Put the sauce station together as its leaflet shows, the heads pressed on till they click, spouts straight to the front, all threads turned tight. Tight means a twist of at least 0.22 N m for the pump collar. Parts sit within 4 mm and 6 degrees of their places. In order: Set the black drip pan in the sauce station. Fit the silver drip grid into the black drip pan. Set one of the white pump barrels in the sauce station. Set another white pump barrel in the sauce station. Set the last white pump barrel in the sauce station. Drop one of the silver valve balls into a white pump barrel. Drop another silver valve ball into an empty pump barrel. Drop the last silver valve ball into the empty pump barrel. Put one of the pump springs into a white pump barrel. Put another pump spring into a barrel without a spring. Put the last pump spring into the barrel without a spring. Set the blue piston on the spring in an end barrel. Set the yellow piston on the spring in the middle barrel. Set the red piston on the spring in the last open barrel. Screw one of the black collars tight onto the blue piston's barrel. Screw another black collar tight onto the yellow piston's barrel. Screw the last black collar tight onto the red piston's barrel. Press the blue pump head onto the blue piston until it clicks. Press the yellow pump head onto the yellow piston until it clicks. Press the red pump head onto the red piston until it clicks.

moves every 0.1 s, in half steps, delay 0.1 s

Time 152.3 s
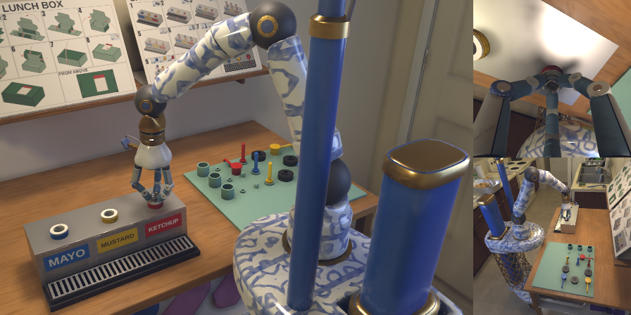C528 R453661501498600500589502546021t500481646i516509647m484509647e520552488

Rt500496500i503502500m497502500
Ri504502500m496502500
Rm497502501
hold
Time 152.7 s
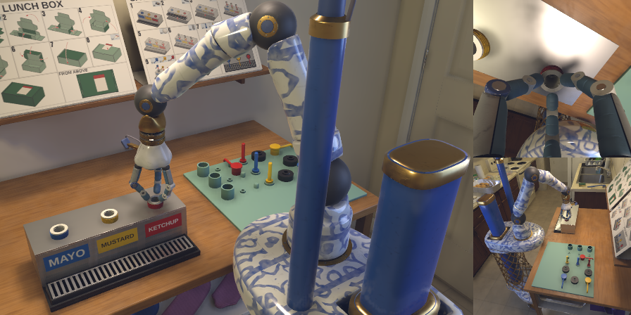C528 R453661501497600500589502546028t500478646i519511646m481511646e520552488

Rt500499500
hold
R502494499
R502484499
R504474502t500500501
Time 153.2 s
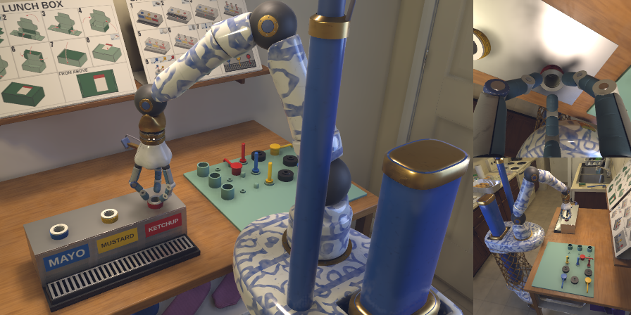C528 R453660501497600500589502546031t500476646i521512646m480512647e521552487

R506466508
R516468523
R533480543
R550494563499498498500
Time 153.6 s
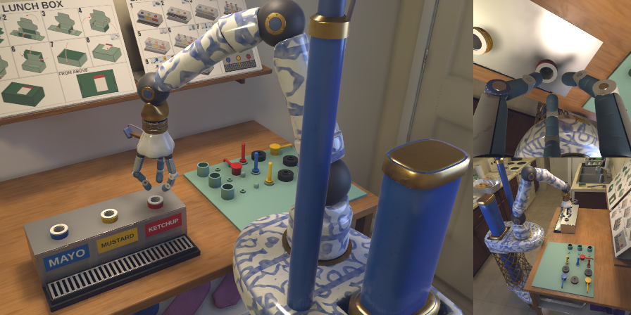C528 R455654504497600500589502546031t500476647i521512646m480512647e524550485

R560502575499496498500
R565506582
R567506585502496499500
R567508585502496499500
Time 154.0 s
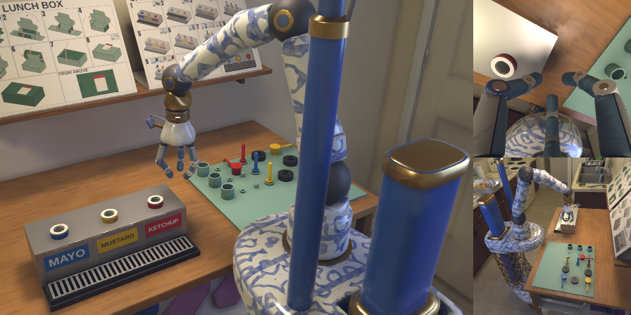C528 R468654520498600500588502547031t500476647i521512646m480512647e530549487

R567508585502496499500
R567508585501496497500
R566506584501496497500
R567506585502496499500e522510536
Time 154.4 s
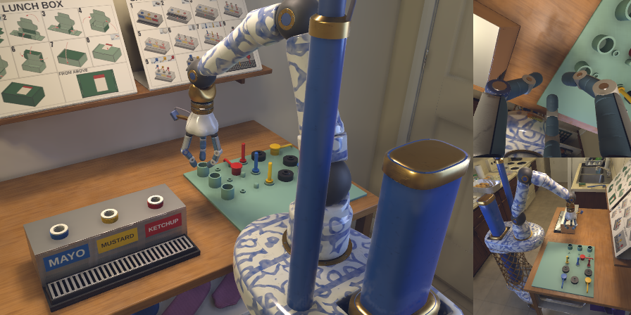C528 R482656538499600500586501550031t500476647i521512646m480512647e534549491

R567506585502494499500
R568506587
R564508585502496499500
R566508584502496499500
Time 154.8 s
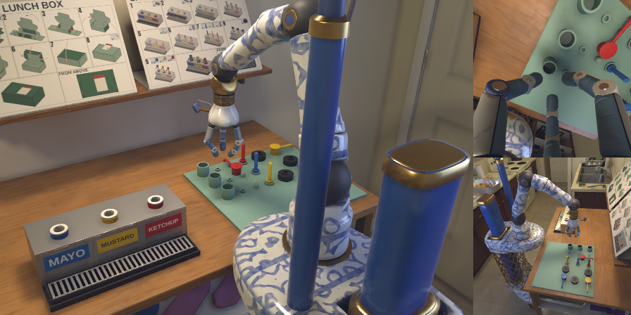C528 R497657556499600500585501553031t500476647i521512646m480512647e538552499

R567508585501496497500
R567506585502496499500
R567506585500496500500
R561510577
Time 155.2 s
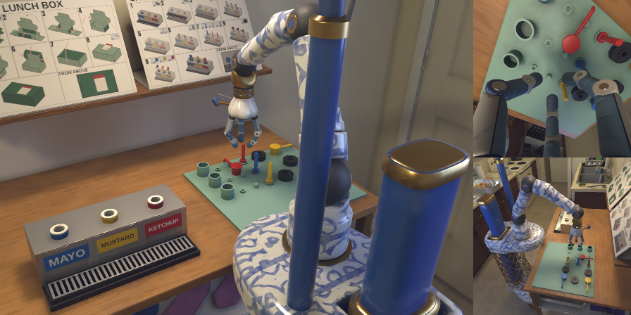C528 R511659574500600500583500556031t500476647i521512646m480512647e542556508

R553516568502498499500
R538520549
R520520525
R508514509
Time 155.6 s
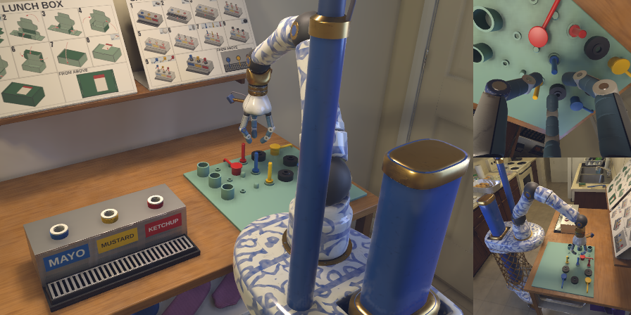C528 R521662586500600499582500557031t500476647i521512646m480512647e545562517

R502506503
hold
hold
R499500498
R499504498t500502499m501499499
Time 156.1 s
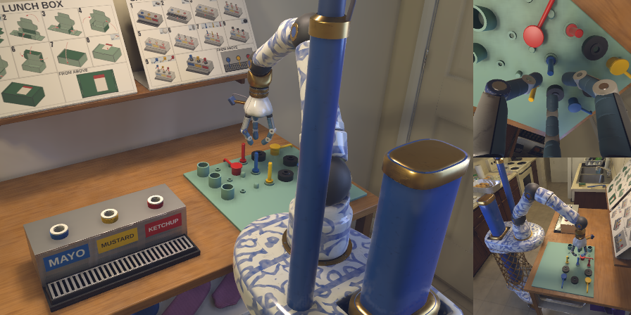C528 R522664587500600500582500557031t500476647i521512646m480512647e545563519

R502510499t500506498i494497498m507495497
R502522499t500502500i499500500m502499500e507508510
R502534496t500503499i496498499m504498499
R502540496t500509496i489493495m511494495
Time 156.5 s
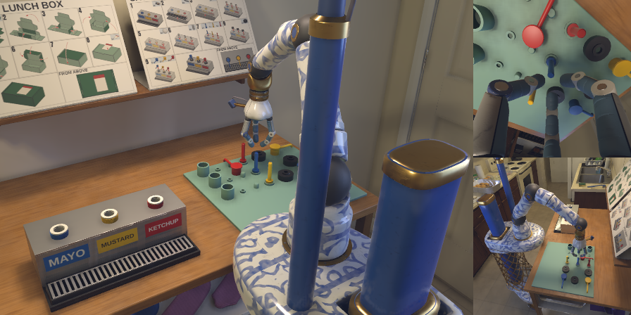C528 R522667587500600500582500557024t500480646i518511646m483510646e546564520

R501538497t500501500i500500501m501500500
R500532500t500496502m495503502
R500526500
R500516500m496502502
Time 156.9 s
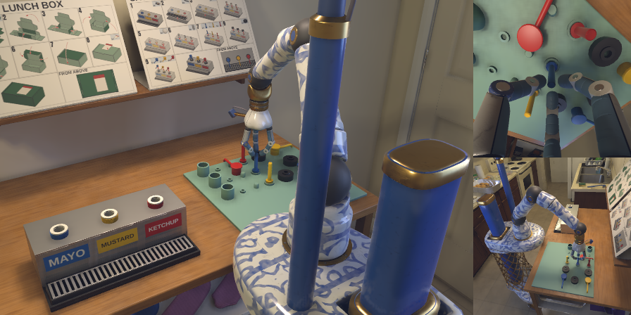C528 R522675586500600500582500557021t500481646i517509646m484509645e546567522

hold
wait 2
Rt500505500i496498500m505497500
hold
Rt500505500i496498500m505497500
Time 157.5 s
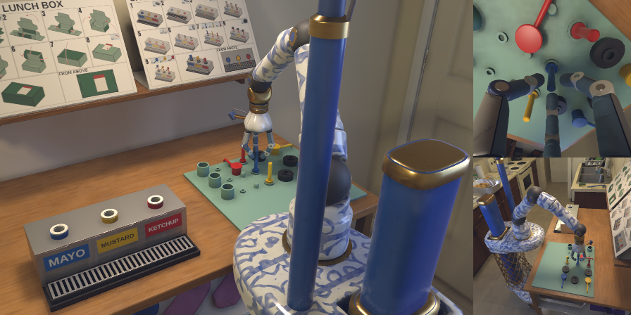C528 R522676586500600500582500557023t500480647i517510646m483510647e545567523

Rt500505500i496498500m505497500
Rt500505500i496498500m505497500
Rt500505500i496497500m505497500
Ri496497500
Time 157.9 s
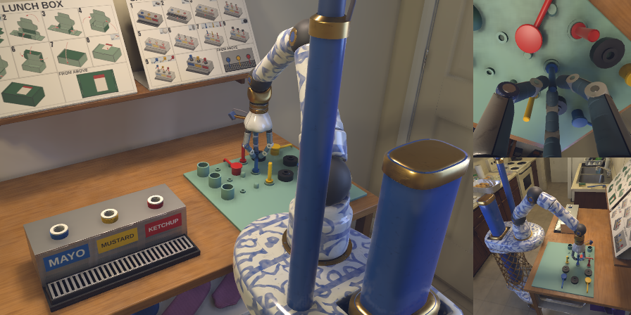C528 R522676586500600500582500557011t500487647i512507647m489507647e545567523

Rt500503498i496498498m505497497
Rt500506496i492496495m509495494
Rt500509495i489494493m512493492
R500494500
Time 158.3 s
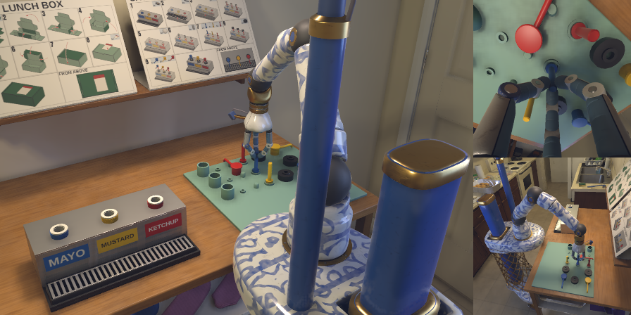C528 R522676586500600500582500557007t500489646i511506647m491506647e545567523

R500484500
R498466497
R492444491
R478430478
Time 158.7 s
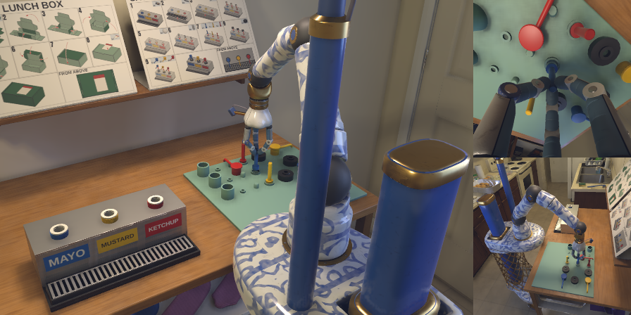C528 R522671586500600500582500557007t500489646i511506646m491505647e546566522

R460426459
R445434443
R434446434
R430460429
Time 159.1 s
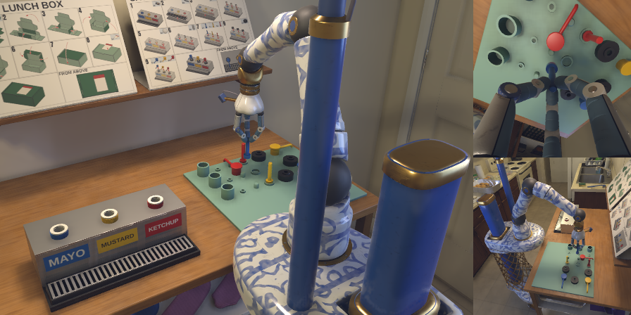C528 R512657577500600501582500557007t500489646i511506646m491505647e543558512

R425470425
R424476423e484482462
R424482423
R424486423
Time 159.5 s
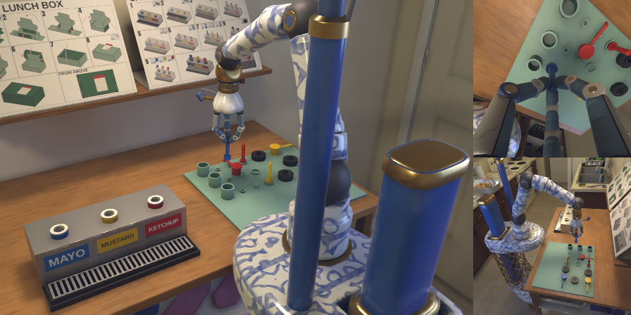C528 R496651561500600501582499557007t500489646i511506646m491505647e539553502

R423486421
R423486421
R424488423
R424488423
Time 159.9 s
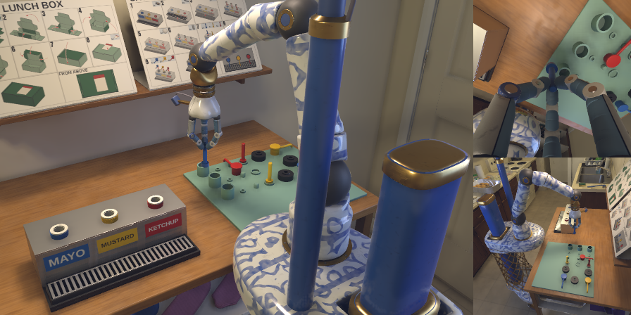C528 R480648545500600501582499557007t500489646i511506646m491505647e535550495

R423488424
R424488423
R423488421
R423486421
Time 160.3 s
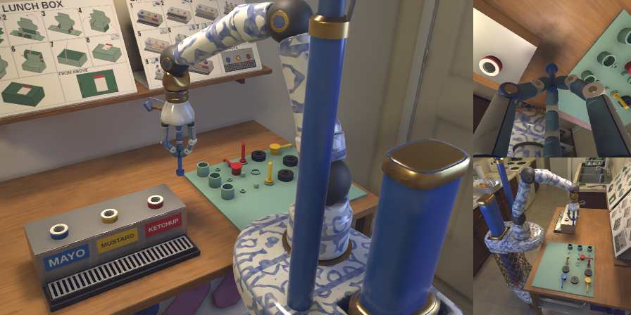C528 R464645529500600501582499557007t500489646i511506646m491505647e529550491

R423488421e467510501
R424488423
R423488424498498501500
R422488423m510494494
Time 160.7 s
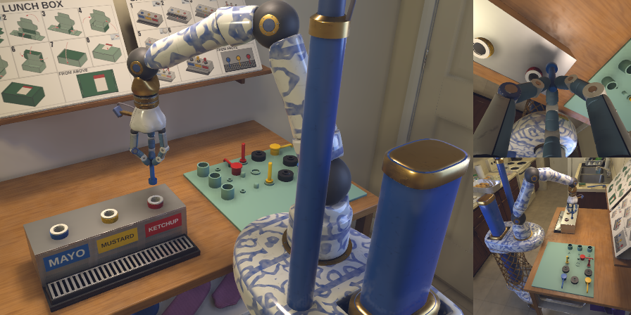C528 R447643512500600501582499557007t500489646i511506646m491505647e522552490

R423488421498500501500
R424488423
R424486423
R424488423
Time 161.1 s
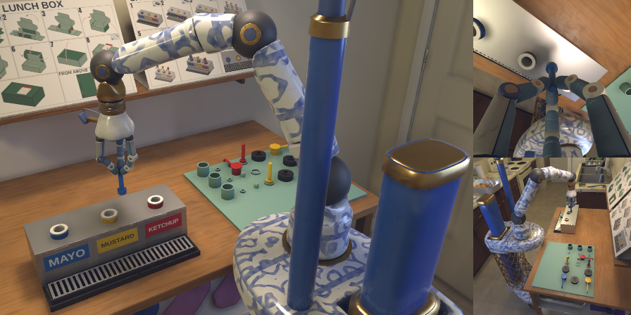C528 R431640496500600500582500557007t500489646i511506646m491505647e511557488

R424488423
R423490421
R424494423e430554475
R430504431e434556474
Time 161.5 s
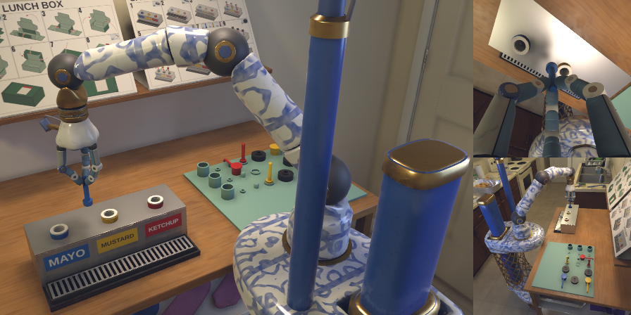C528 R415638479500600500582500557007t500489646i511506646m491505647e497565483

R442518443
R462524461
R481524482
R494518494
